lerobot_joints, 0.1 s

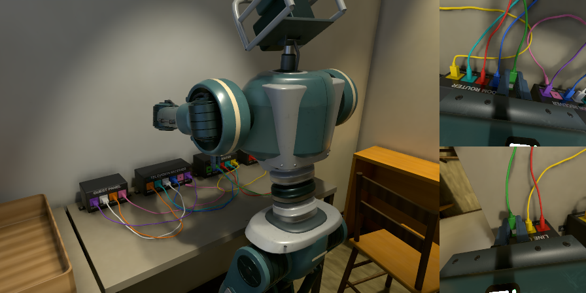R joints 83 63 -105 88 -92 69 -155, 467 -395 80, 0 0 -100, 0 100 0, 14. L joints 79 -3 -100 67 -97 77 -108, 464 -78 82, 0 0 -100, -1 100 0, 14. Torso joints 448. Base. Camera -532 613 609, 76 -55 -34, -58 -82 1
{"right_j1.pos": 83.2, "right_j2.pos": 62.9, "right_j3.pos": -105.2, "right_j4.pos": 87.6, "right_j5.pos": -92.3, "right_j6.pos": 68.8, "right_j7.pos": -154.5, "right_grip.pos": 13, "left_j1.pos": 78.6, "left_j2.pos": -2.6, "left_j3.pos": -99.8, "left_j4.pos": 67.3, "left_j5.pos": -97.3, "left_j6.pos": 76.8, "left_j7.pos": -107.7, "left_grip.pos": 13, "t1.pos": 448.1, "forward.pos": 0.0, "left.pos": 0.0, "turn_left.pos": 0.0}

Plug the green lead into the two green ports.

{"right_j1.pos": 83.3, "right_j2.pos": 63.0, "right_j3.pos": -105.2, "right_j4.pos": 87.9, "right_j5.pos": -92.5, "right_j6.pos": 68.9, "right_j7.pos": -154.3, "right_grip.pos": 0, "left_j1.pos": 78.7, "left_j2.pos": -2.4, "left_j3.pos": -99.8, "left_j4.pos": 67.7, "left_j5.pos": -97.4, "left_j6.pos": 76.8, "left_j7.pos": -107.5, "left_grip.pos": 0, "t1.pos": 448.2, "forward.pos": 2.8, "left.pos": -4.5, "turn_left.pos": 0.0}
